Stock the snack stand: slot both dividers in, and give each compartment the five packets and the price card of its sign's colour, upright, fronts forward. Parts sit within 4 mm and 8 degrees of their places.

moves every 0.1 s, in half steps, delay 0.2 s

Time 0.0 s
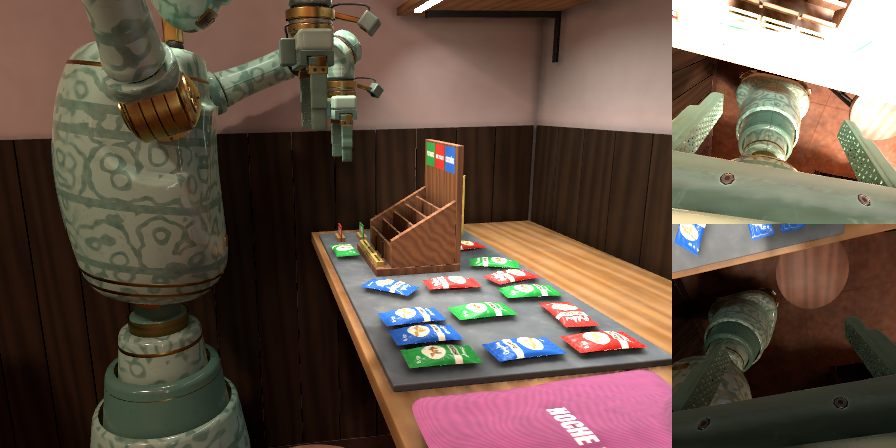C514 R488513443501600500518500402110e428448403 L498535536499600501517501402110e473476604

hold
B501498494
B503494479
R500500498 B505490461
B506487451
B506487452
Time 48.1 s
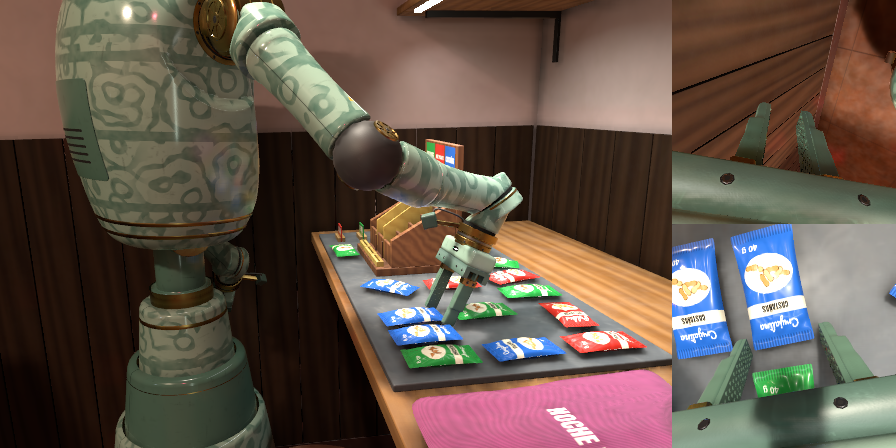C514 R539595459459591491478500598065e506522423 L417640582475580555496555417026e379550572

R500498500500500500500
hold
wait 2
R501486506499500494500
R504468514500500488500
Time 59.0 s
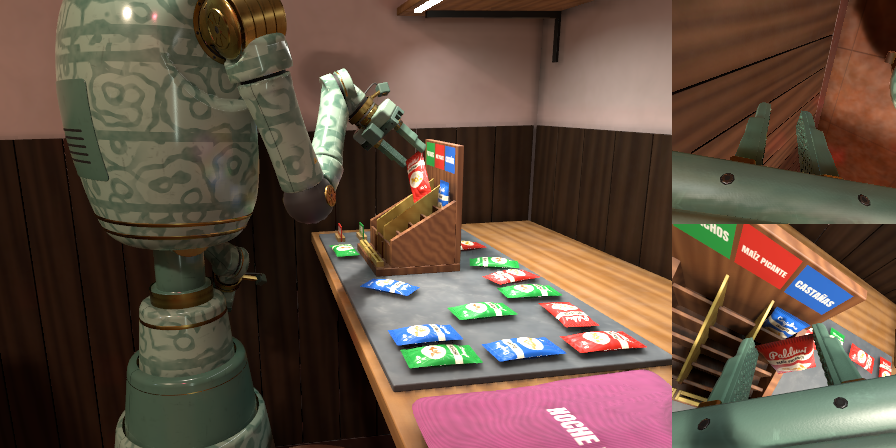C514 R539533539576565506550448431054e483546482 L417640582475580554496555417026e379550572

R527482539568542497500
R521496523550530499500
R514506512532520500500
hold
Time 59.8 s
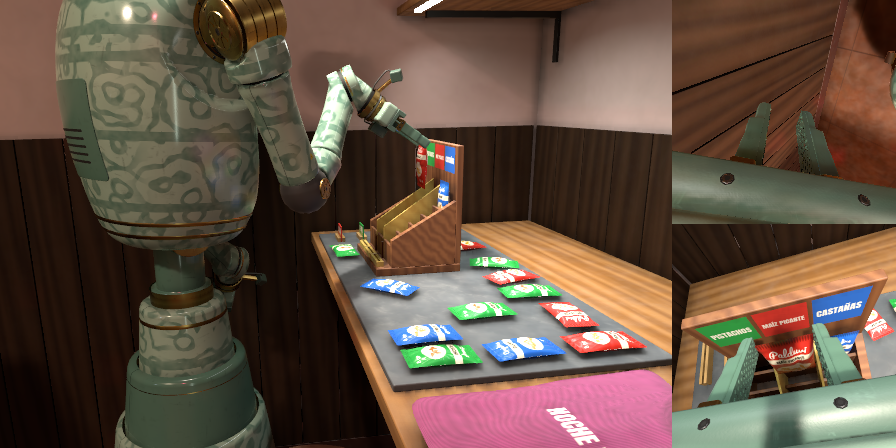C514 R546529550580558512514501401054e481544493 L417640582475580554496555417026e379550572

R521520503
R533532506498498500500e532498480
R537538507498498500500
R529544504
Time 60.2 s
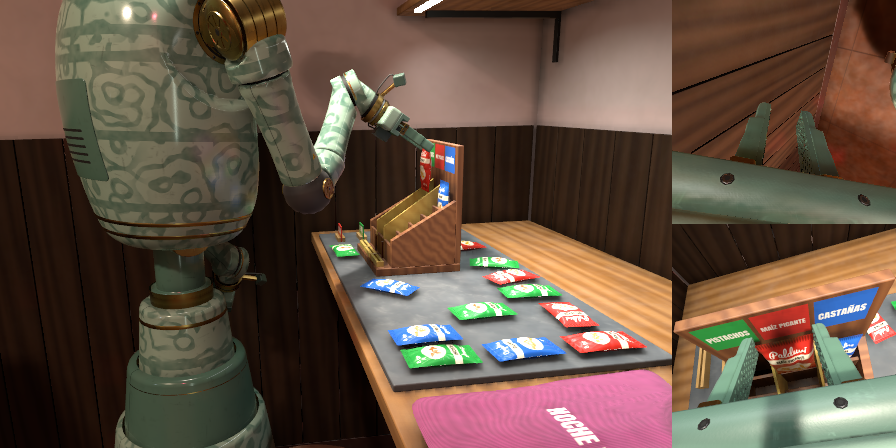C514 R549531550581558511514500401054e482544491 L417640582475580554496555417026e379550572

R512544502
R502548502
R500548502
R500544500
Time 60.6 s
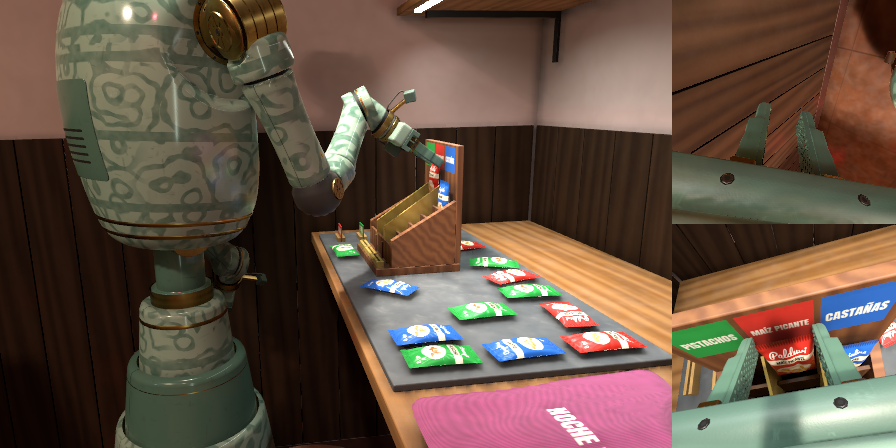C514 R554541551581558511515499401054e487544486 L417640582475580554496555417026e379550572

R500534498e506502481
R500520498
hold
hold
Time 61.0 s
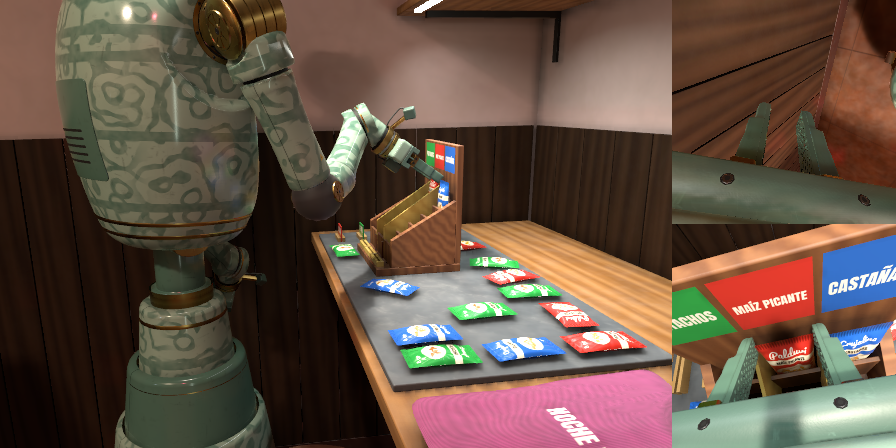C514 R554549551581558511515499401054e487545482 L417640582475580554496555417026e379550572

R500500500500500500504
hold
hold
hold
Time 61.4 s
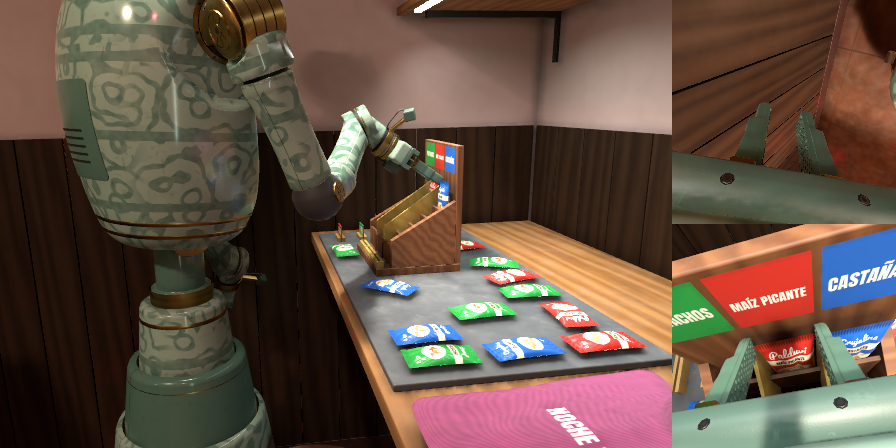C514 R554550551581558511515499401058e487545482 L417640582475580554496555417026e379550572

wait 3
R490488499
R479474497
R469460494496498503500
R462454491493492505500
R459462481481478511500
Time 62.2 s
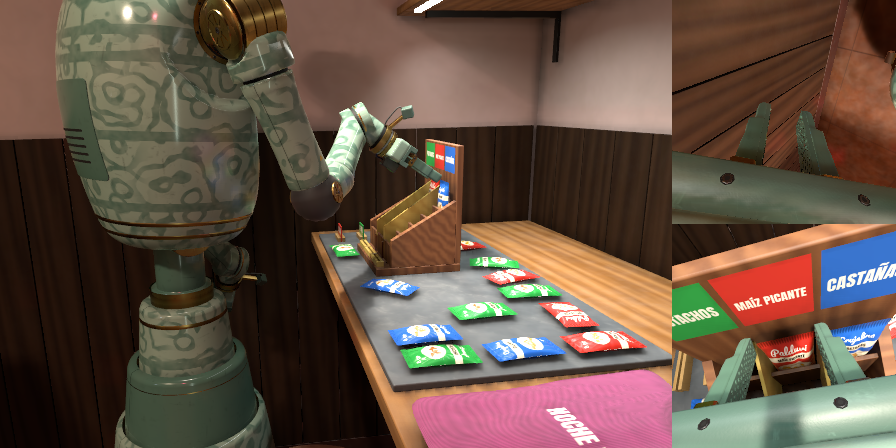C514 R552547551581558511515499401058e486545482 L417640582475580554496555417026e379550572

R462478469470462518500e487506496
R468504454463444523500e499508474
R472526441459432526500e502510451
R476546428463424523500e506512425
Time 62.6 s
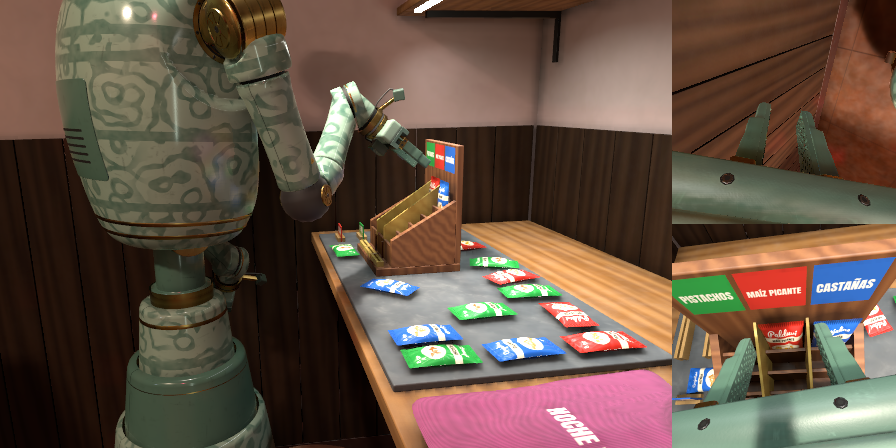C514 R545540548576564514526491404058e481546484 L417640582475580554496555417026e379550572

R479558418467420523500e515508397
R480570408472416520500e521498368
R479576402474414520500
R479578398478412517500
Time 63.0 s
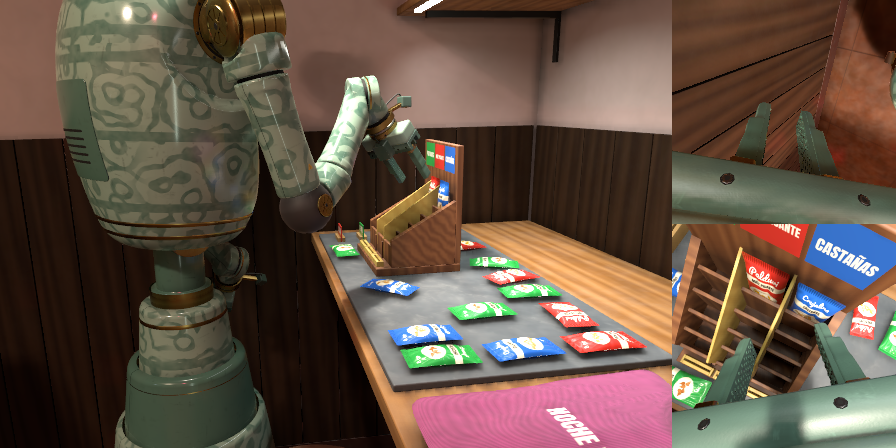C514 R538548534549582529575476438058e483549469 L417640582475580554496555417026e378550572

R481576398480412517500e515460369
R483568399482414518500e513458397
R486562405484414518500e518458425
R487556413488412518500e523462445
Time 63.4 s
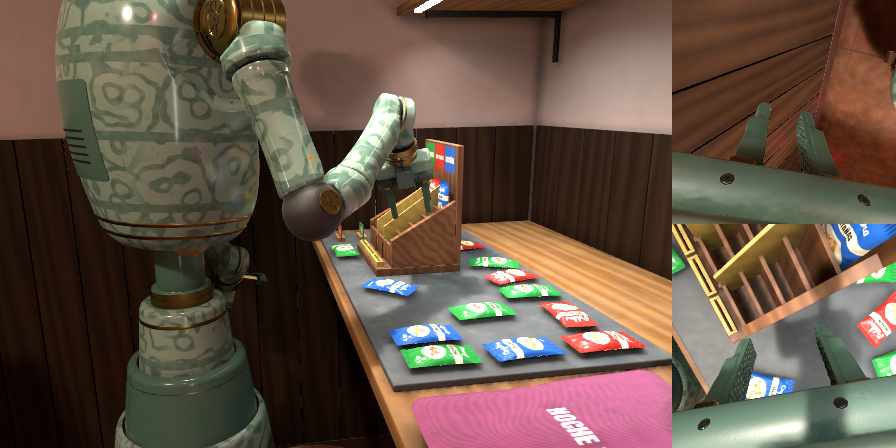C514 R534564513518592535598482498058e487543439 L417640582475580555496555417026e378550572

R488550421494414519500e526468464
R490540439500424518500e526478482
R492532457506436517500e524486495
R493522475508454513500e519494504
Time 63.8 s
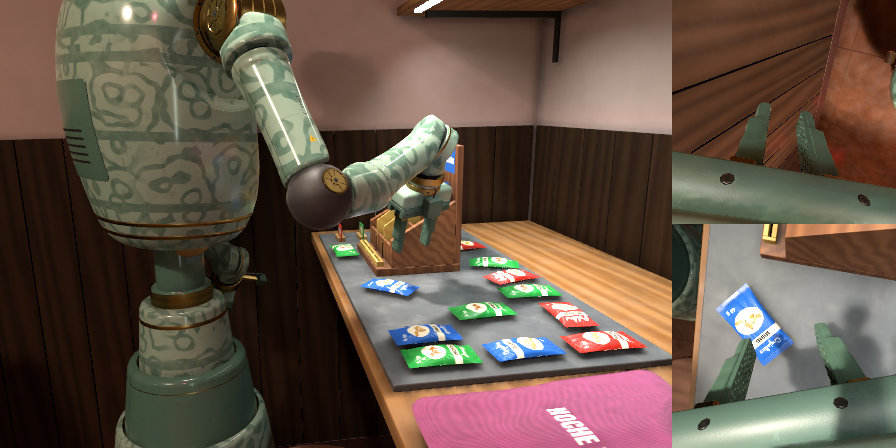C514 R532576494484595528582497557058e491536427 L417640582475580555496555417026e379550572

R494512489507470509500
R497504496503486504500
hold
hold
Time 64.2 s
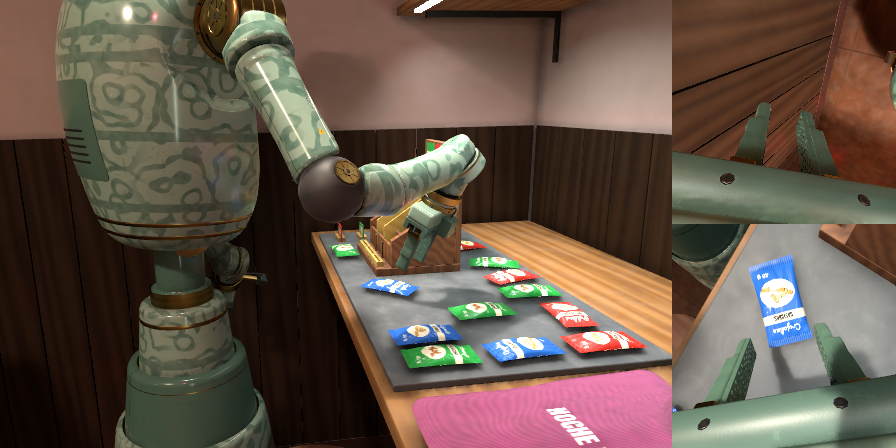C514 R530581488466591524557500582058e494534427 L417640582475580554496555417026e378550572

hold
R500514500500500500517
R502530500
R504548501
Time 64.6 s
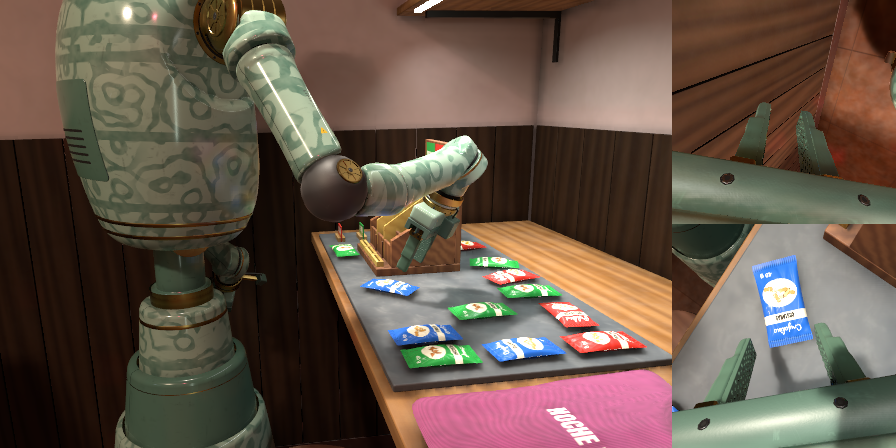C514 R530581488465591523555500583058e495534427 L417640582475580554496555417026e378550572

R504560501500500498500
R502554500e478526531
R502538500
R502518500
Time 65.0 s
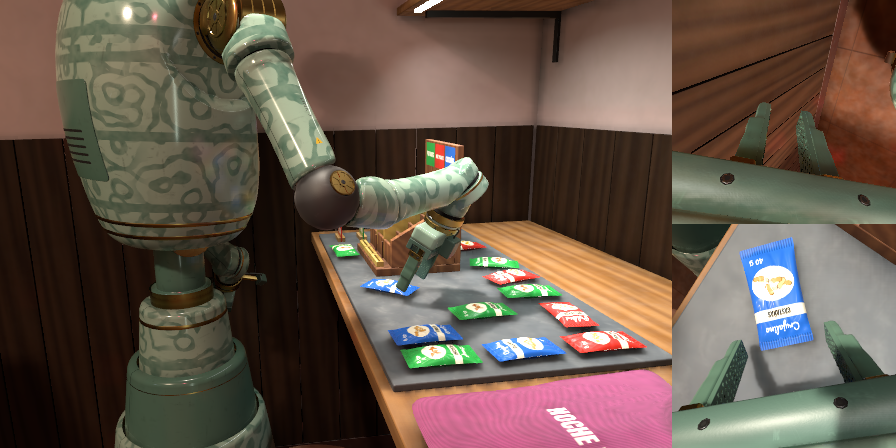C514 R531592488464591523555500583075e492537432 L417640582475580554496555417026e378550572

R500506500
hold
hold
hold
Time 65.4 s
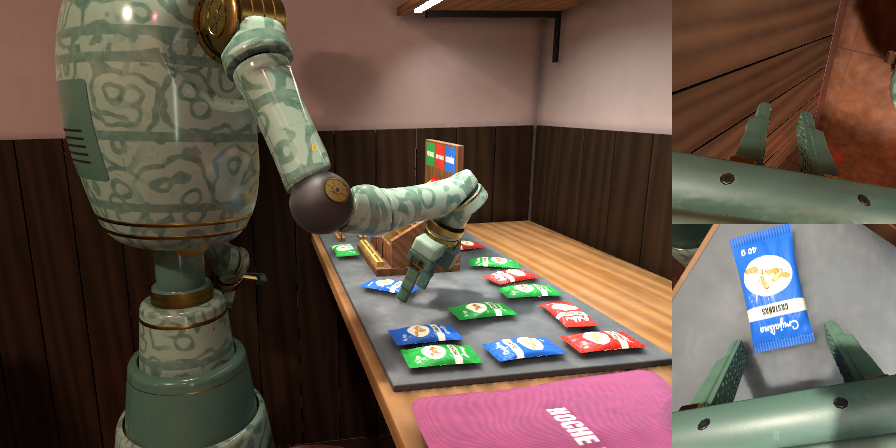C514 R531595488465591523555500583075e490540435 L417640582475580554496555417026e378550572

hold
R500500500500500500477
hold
hold
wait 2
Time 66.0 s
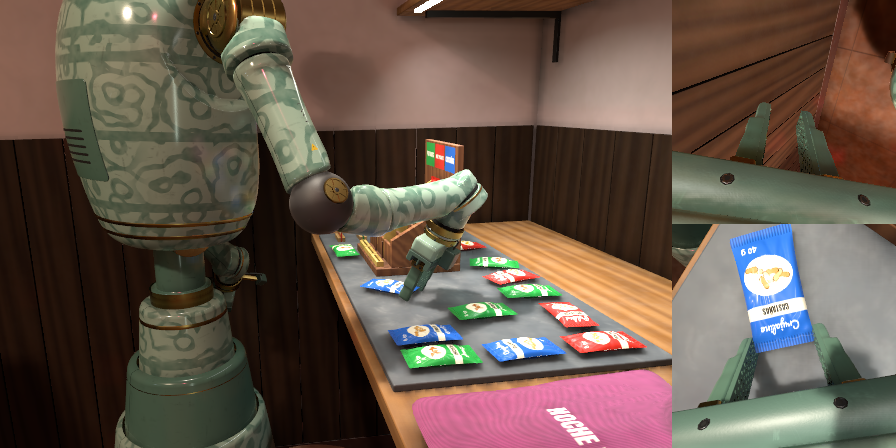C514 R531595488465591523555500583053e490540435 L417640582475580554496555417026e378550572

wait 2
R500484502501498494500
R503466506500494488500
R506442515501488476500
R508420529500482466500e504490483
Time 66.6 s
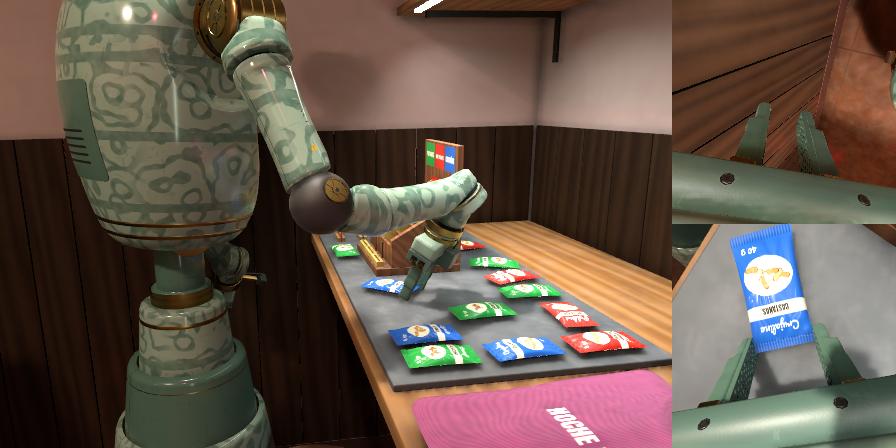C514 R531594488466591523555499584054e490540434 L417640582475580554496555417026e378550572

R510400545498476454500e515490494
R514392559495470446500e533488508
R515392571490466441500e550488526
R516396579488466437500e559490549
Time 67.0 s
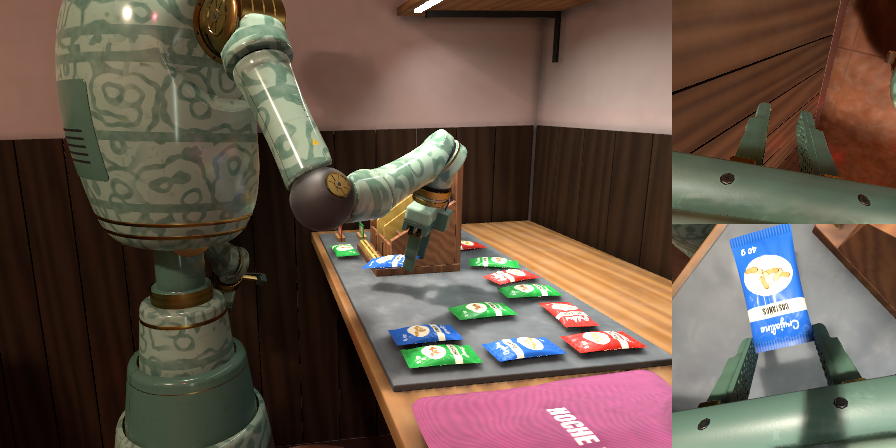C514 R533582492482596520545490589054e491537431 L417640582475580555496555417026e379550572

R518400588485466429500e554498576
R519404596484470423500e543506595
R517402597487476419500e529508599
R512400591493482416500
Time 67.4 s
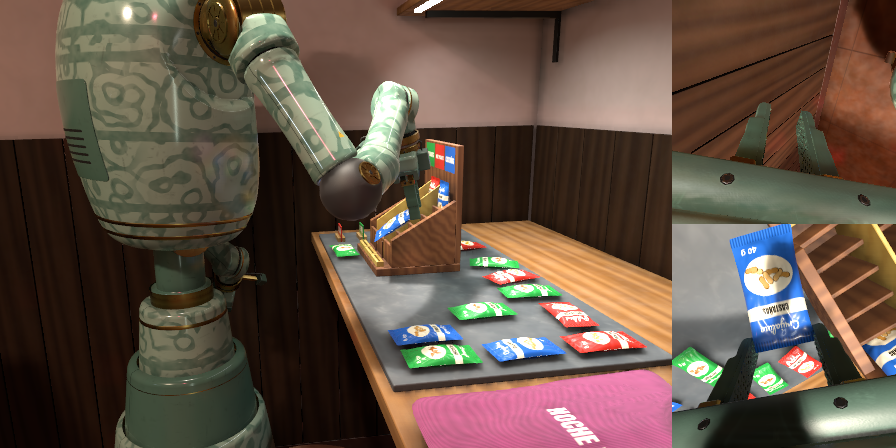C514 R537557510528595512512484598054e502536441 L417640582475580555496555417026e379550572

R510414573496486422500
R507432554495490430500
R508462527493492448500
R506484511494494467500
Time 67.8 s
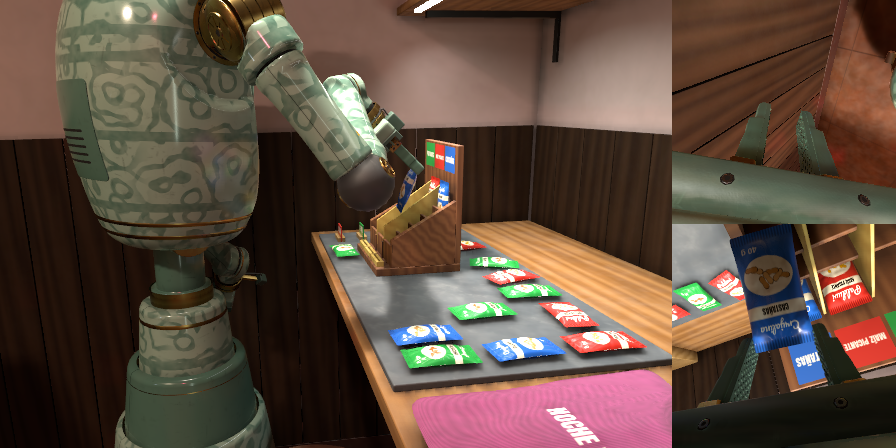C514 R539537528575565512491492599054e509536458 L417640582475580554496555417026e379550572

R504496503496498484500
hold
R500500500
hold
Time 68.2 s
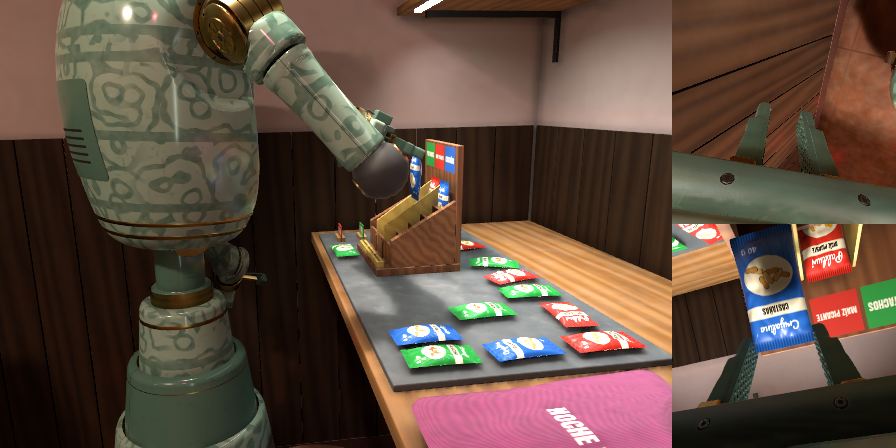C514 R541532532589543513486499599054e514532460 L417640582475580555496555417026e379550572

R502502498
R510510501
R523522503498500500500
R535532505
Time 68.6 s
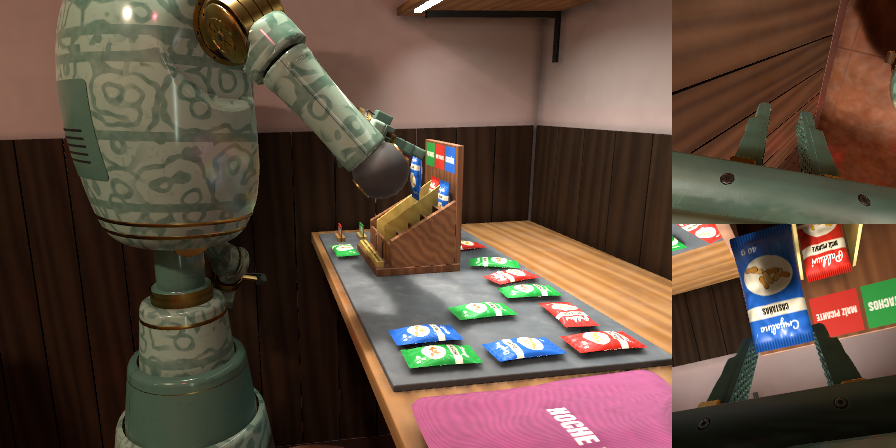C514 R541532532589543513486500599054e514531460 L417640582475580554496555417026e379550572

R539538505498498500500
R531544502
R516548500
R506550501500500500500e506494497
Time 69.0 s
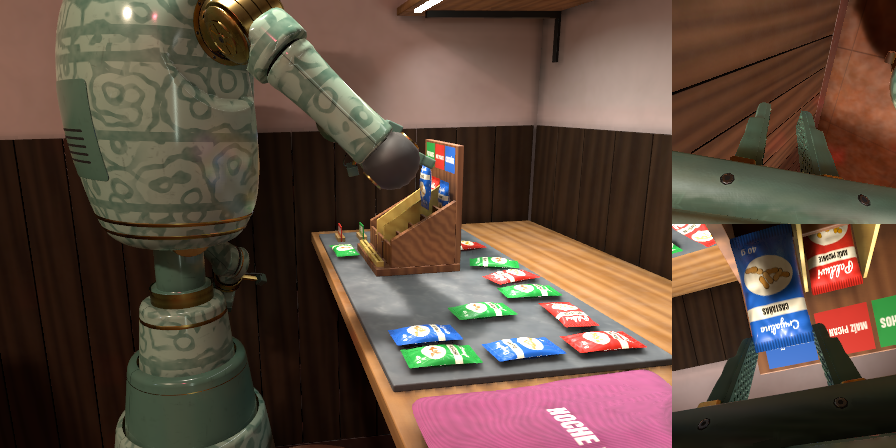C514 R548538533589543513486501599054e518527458 L417640582475580554496555417026e379550572

R500548500
R498544500
R498536498
R498522498
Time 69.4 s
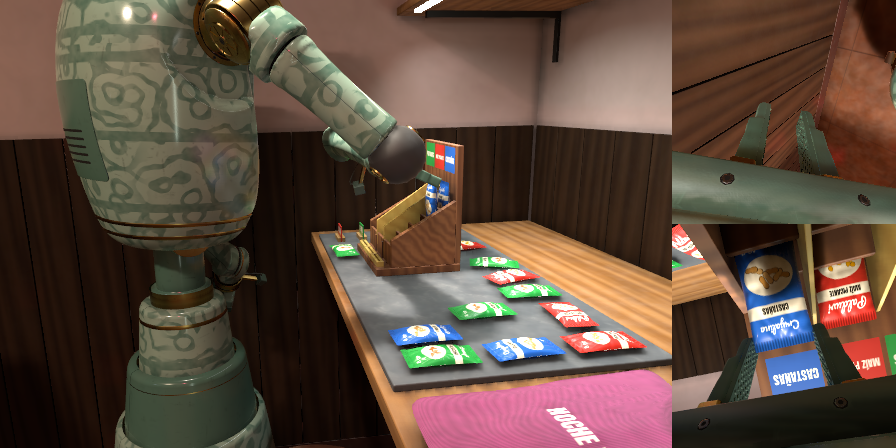C514 R550549533589543513485501599054e520525457 L417640582475580554496555417026e378550572

hold
hold
R498502500500500500504
hold
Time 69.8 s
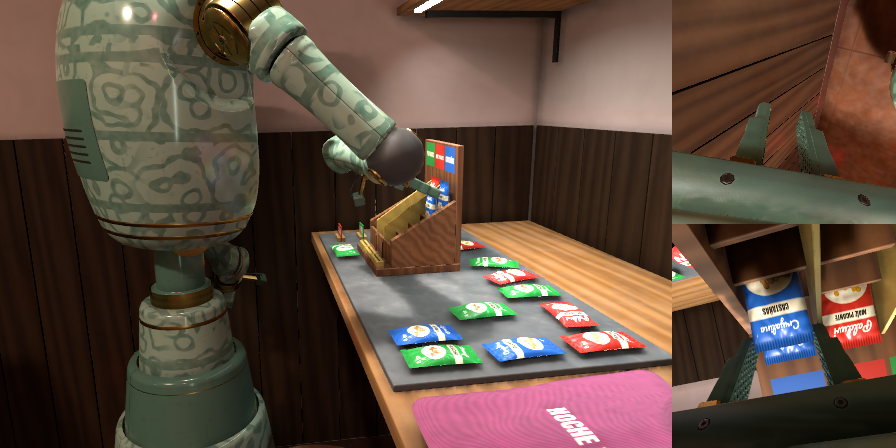C514 R550554533589543513485501599054e519526456 L417640582475580554496555417026e378550572

hold
R500500500498500502500
hold
hold
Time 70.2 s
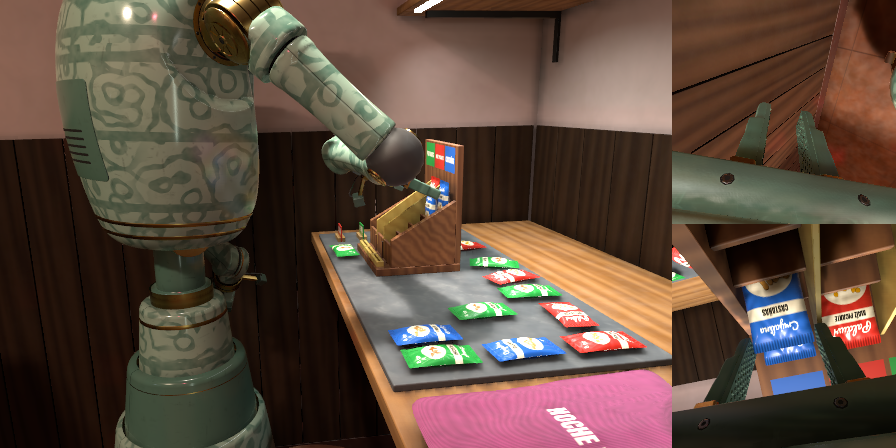C514 R550554533590543513485501599058e519526456 L417640582475580554496555417026e378550572

hold
hold
R490488497
R477474497
R461462497496498503500
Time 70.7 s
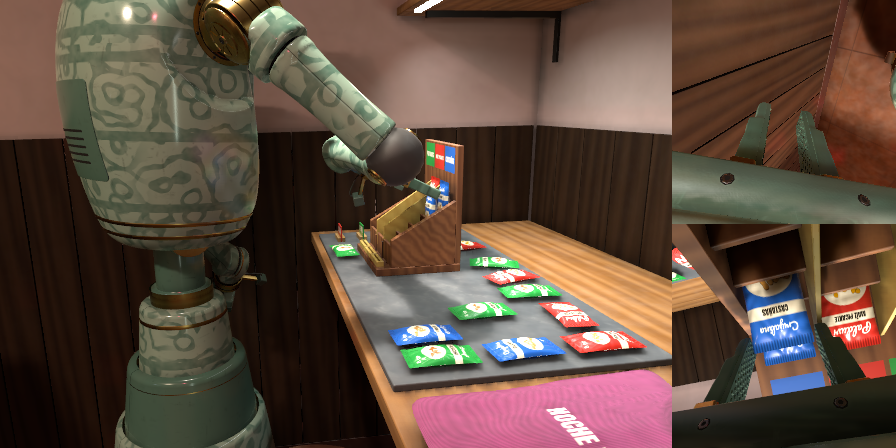C514 R550554533589543513485501599058e519526457 L417640582475580554496555417026e378550572

R450458501491494505500
R438470518478482517500
R429490542465470527500
R424518566454456534500e489512568
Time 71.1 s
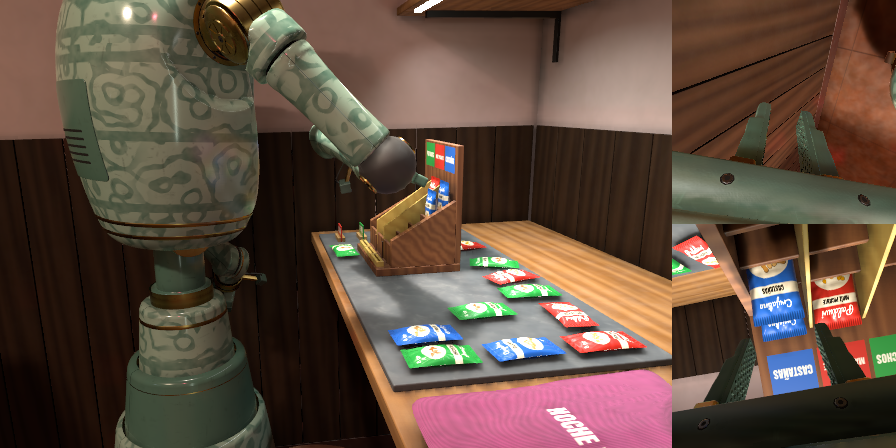C514 R541546533587547514482505598058e516529457 L417640582475580554496555417026e378550572

R422542583449444539500
R425562589445438540500
R427574590444434538500
R427580590446432537500
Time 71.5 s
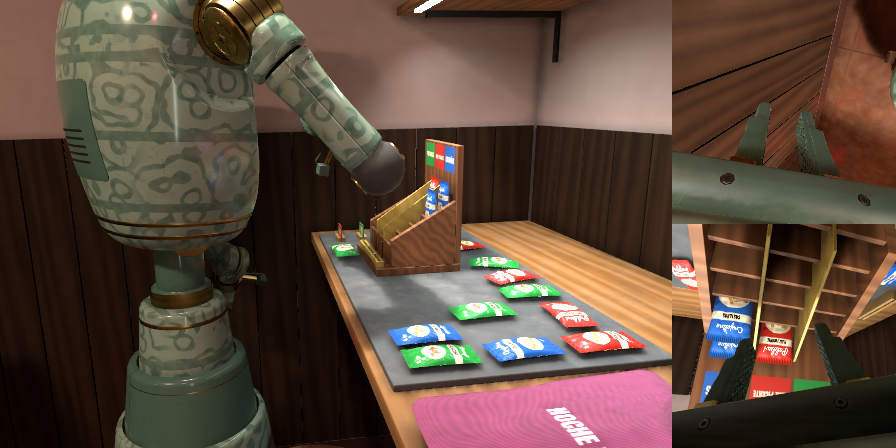C514 R525552547566573519447527580058e513532470 L417640582475580554496555417026e378550572

R426578584449432539500e486478593
R427574576451432541500e472482592
R427568570455432542500e462482594
R437558557463440541500e458482582
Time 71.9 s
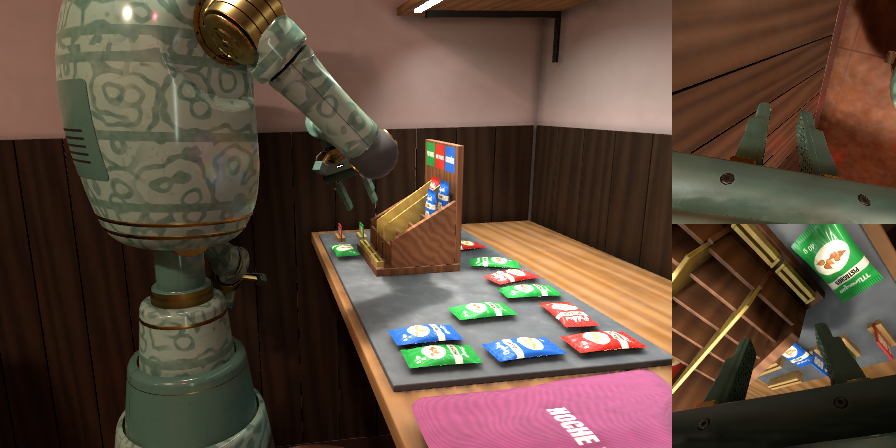C514 R510568565535593510411530533058e512527489 L417640582475580554496555417026e379550572

R447550543473448538500
R469536526484462528500
R483524512492474519500
R496512503497488508500
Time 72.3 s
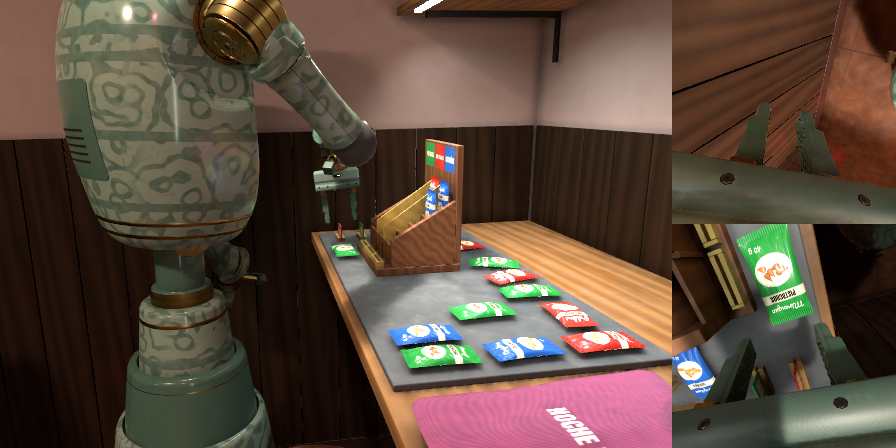C514 R498580576507600494401506489058e504524507 L417640582475580554496555417026e379550572

R500504500
R500500500
hold
R500502500500500500517
R502512498
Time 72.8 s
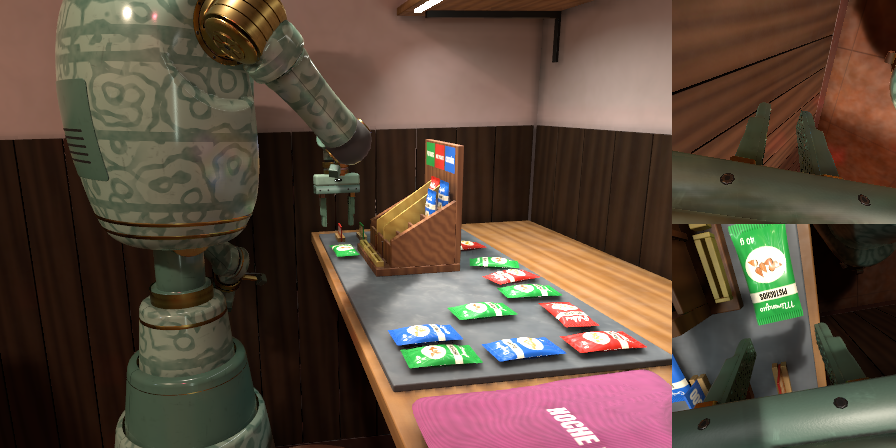C514 R497582577502600491402500481058e502523510 L417640582475580554496555417026e379550572

R504528497
R506548497
R506562497
R504554497
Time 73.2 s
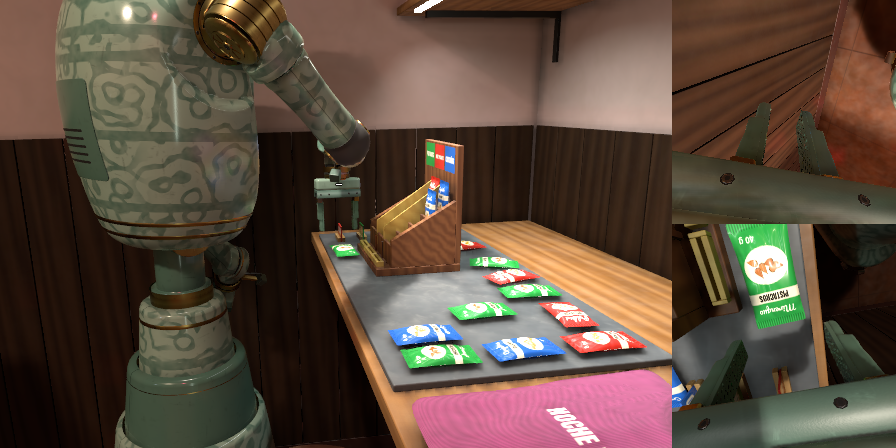C514 R497584577502600491402500481075e501524510 L417640582475580554496555417026e379550572

R500538500502500500500
R498520500
hold
hold
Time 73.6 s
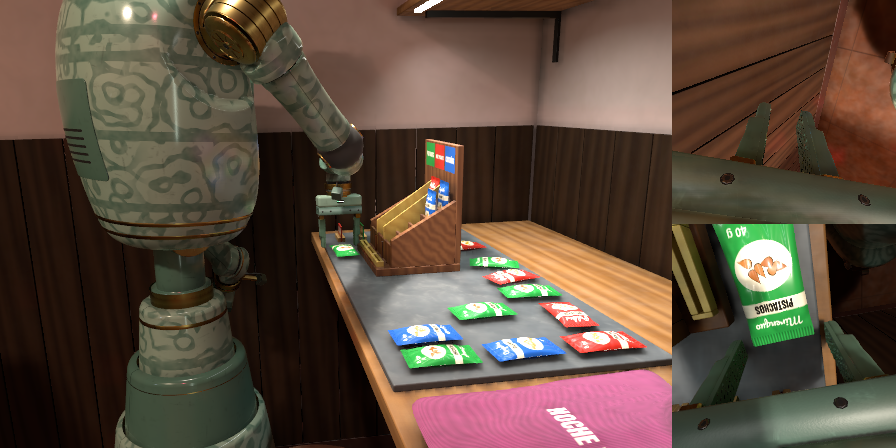C514 R498596577502600491402500481075e498525511 L417640582475580554496555417026e379550572

hold
R500498500500500500477
hold
hold
hold
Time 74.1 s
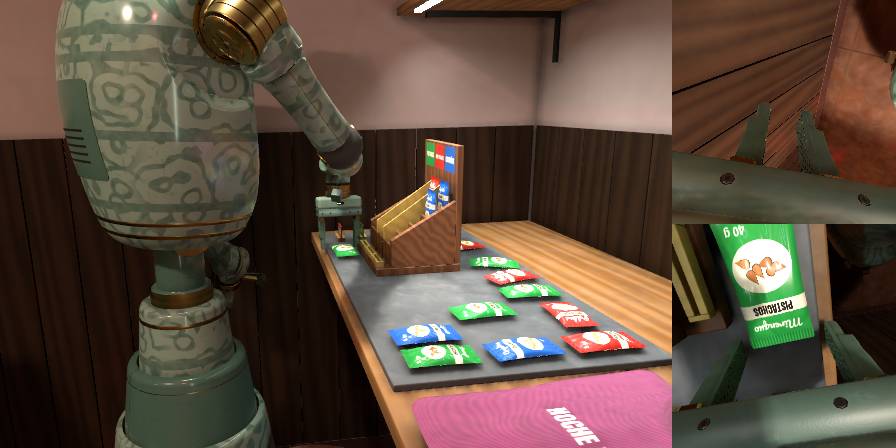C514 R498596577502600492402500481075e497526511 L417640582475580554496555417026e379550572

hold
hold
R502488500501506494500
R506474499504512487500
R514452500509522477500
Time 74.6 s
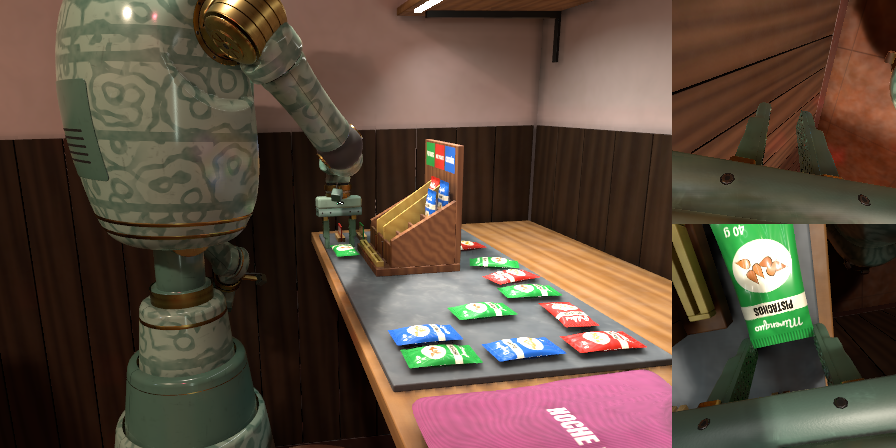C514 R498596577502600492402500481054e497526511 L417640582475580554496555417026e379550572

R526434501514532468500
R545412504525542456500
R561398504534548449500
R575388502541552446500
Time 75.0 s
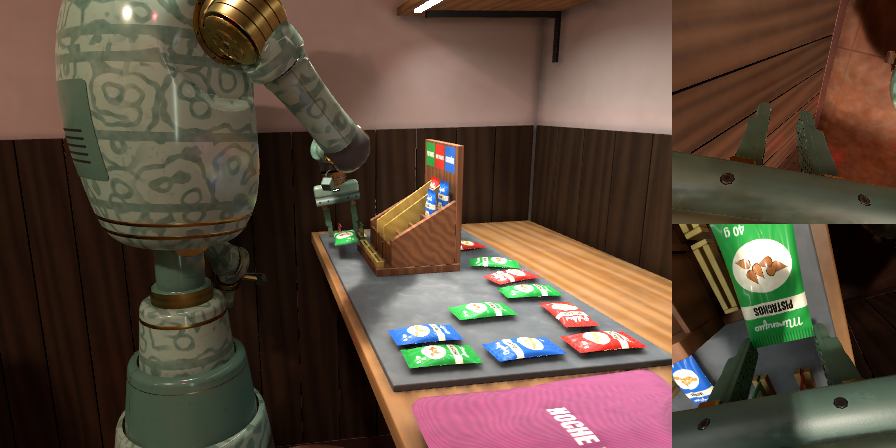C514 R502585577520598498402520500054e501526507 L417640582475580554496555417026e379550572

R583386499550552447500
R586386495554552449500
R585388487556550452500
R583390475559552454500
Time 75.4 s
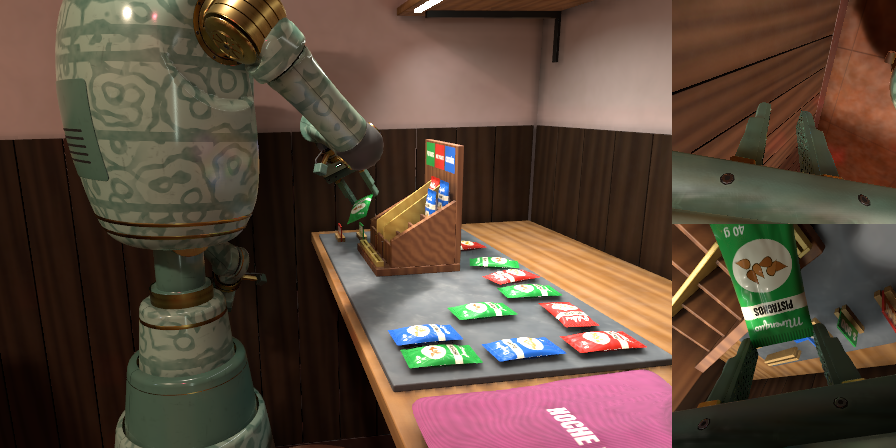C514 R517562577556581514423546544054e507525502 L417640582475580554496555417026e379550572

R580392465561550456500
R573398460563546455500
R565408461562540453500
R553428471560530454500
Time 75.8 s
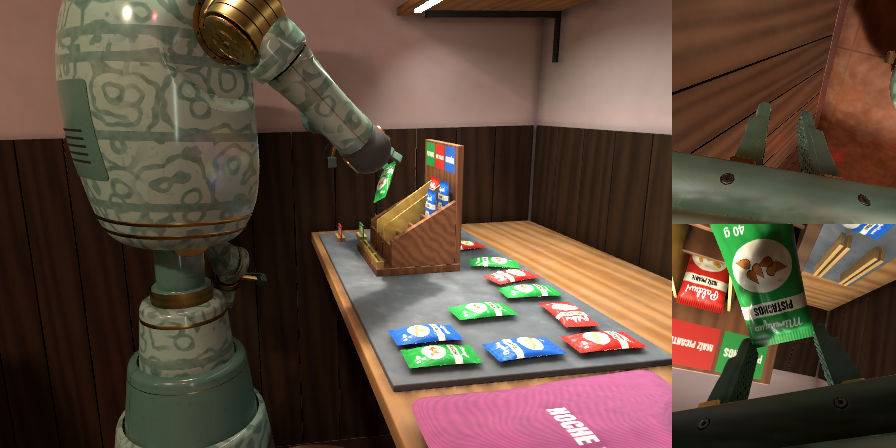C514 R533540572584552517460537584054e510526496 L417640582475580554496555417026e379550572

R540450481553520459500
R525474491540512468500
R514492496528506480500
R504500499513502490500
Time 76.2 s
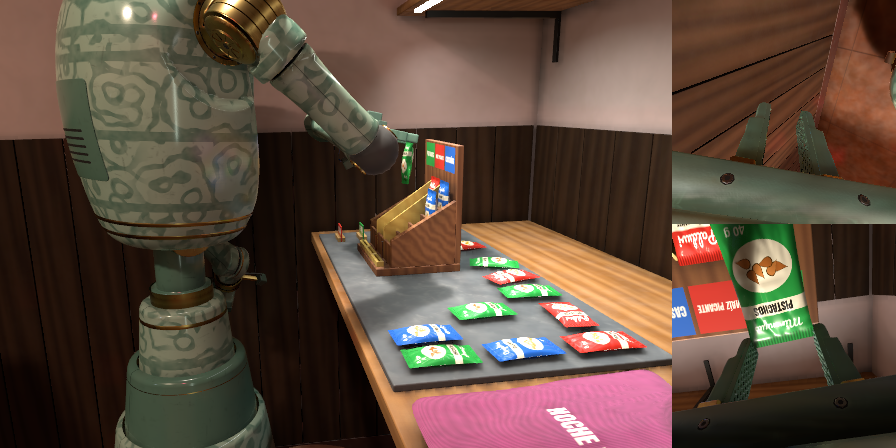C514 R543527567597521515483511598054e513526491 L417640582475580554496555417026e379550572

R502500500503500496500
hold
hold
R510510501498500500500
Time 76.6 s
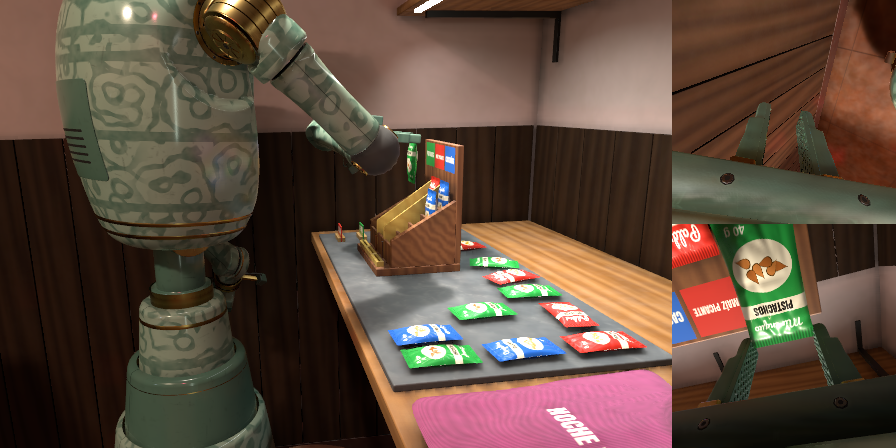C514 R545526567599509514486499599054e513526491 L417640582475580554496555417026e379550572

R523520503
R533530504498500500500
R537538505
R527544505498498500500
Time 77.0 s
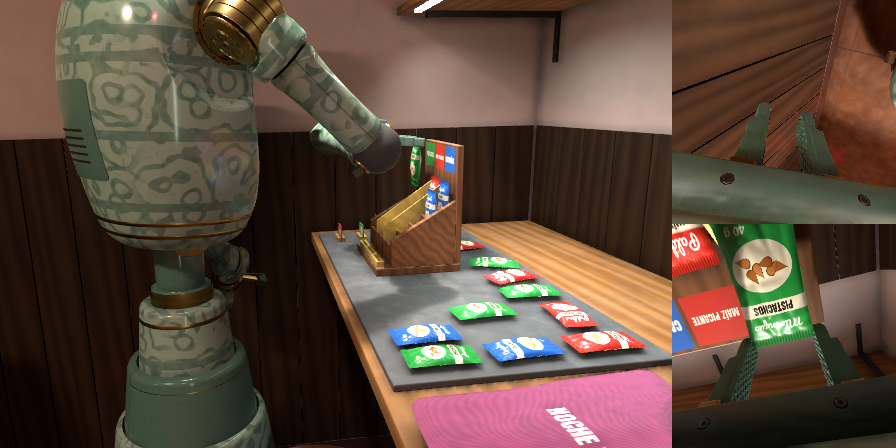C514 R548529567599510514486500599054e514525490 L417640582475580554496555417026e379550572

R515546504
R504548501
R500548500500500500500
R498544500
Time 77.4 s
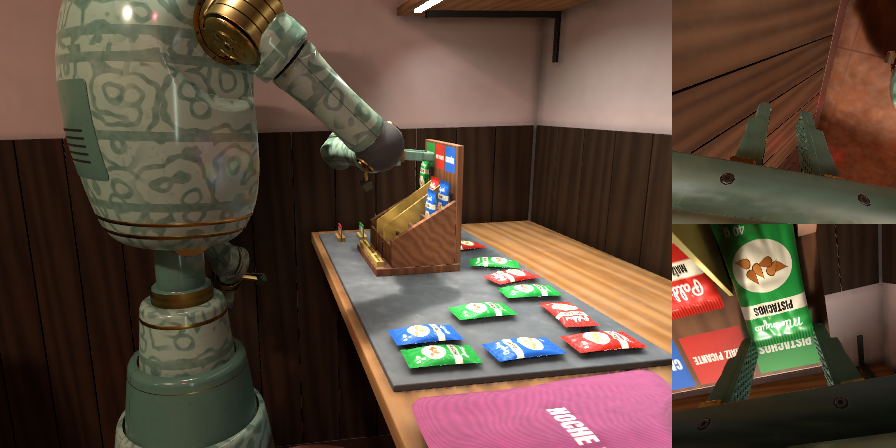C514 R553538568598510515485501599054e515524490 L417640582475580554496555417026e379550572

R498534500
R498520500
hold
hold
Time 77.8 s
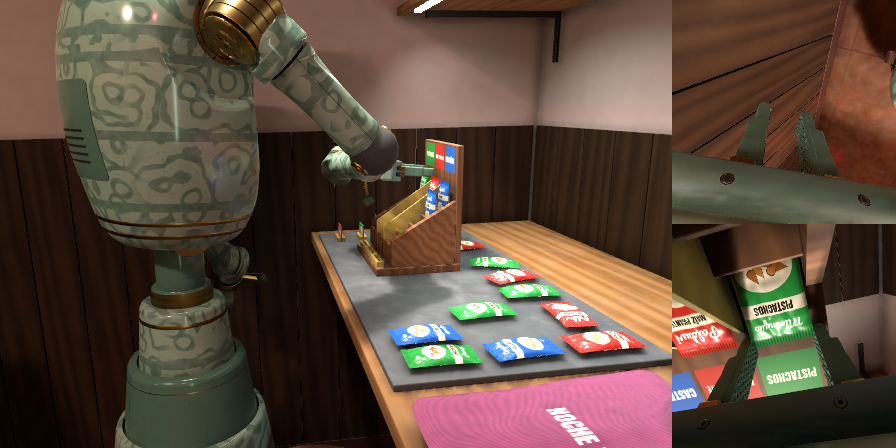C514 R553547568598509515485501599054e513526491 L417640582475580554496555417026e379550572

R500500498
R500500498500500500504
hold
hold
hold
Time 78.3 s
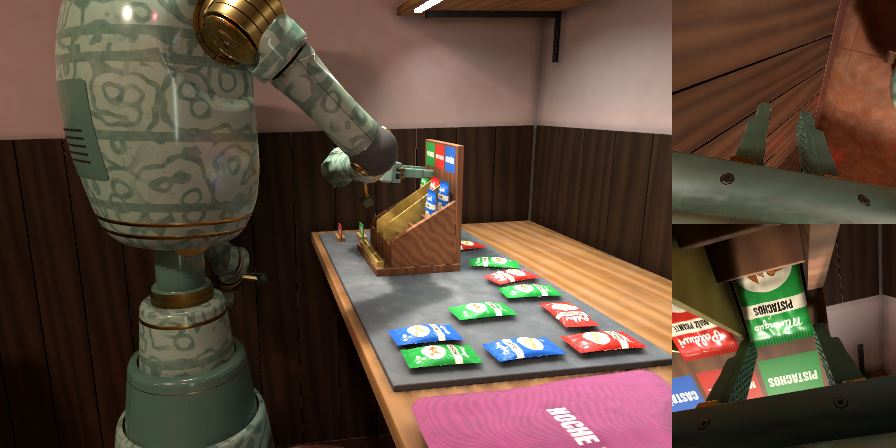C514 R553547568598509515485501599058e513527491 L417640582475580554496555417026e379550572

hold
hold
R486490498e502498500
R471482496
R458472489500500502500
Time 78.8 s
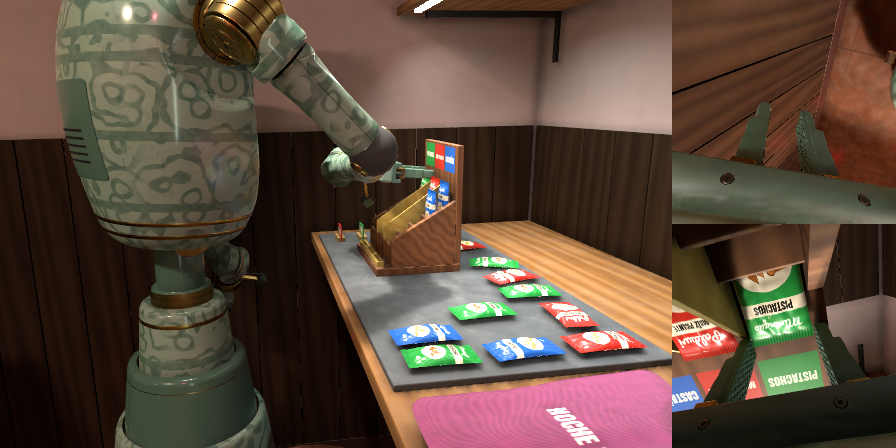C514 R553547568598509515485501599058e513527491 L417640582475580554496555417026e379550572

R452468476501500504500
R463468446499496510500
R483474414498492516500
R505484386497490523500
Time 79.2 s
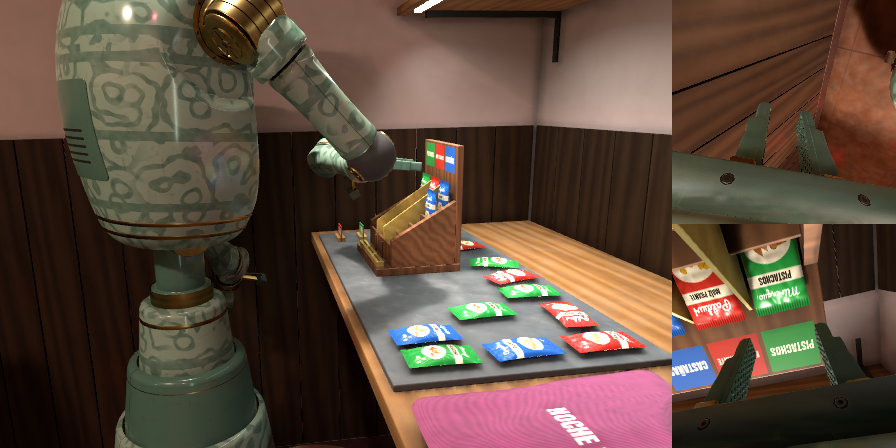C514 R544542565598512515484501599058e511529489 L417640582475580554496555417026e379550572

R522496372495490527500e542474361
R529508369492490529500e543452355
R533520371488490532500e539430352
R536534376484490534500e532412359
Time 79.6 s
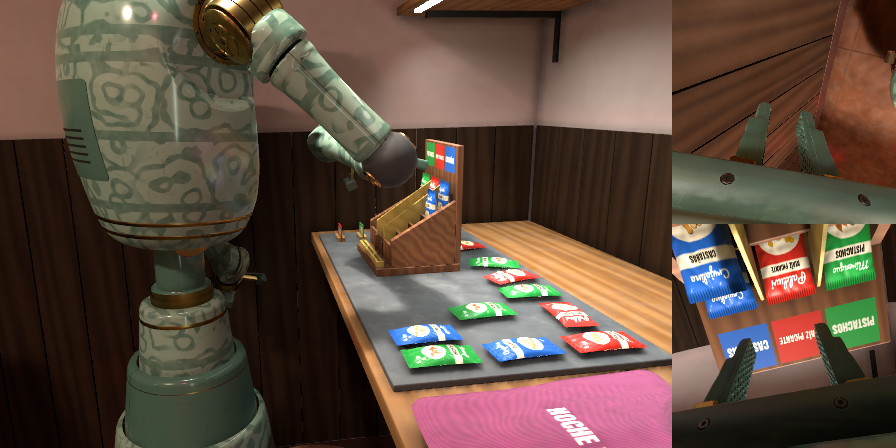C514 R545539541593529522477500597058e518528466 L417640582475580554496555417026e379550572

R541548382483490537500
R551568394483490539500
R559584414485492538500
R568596435487494536500
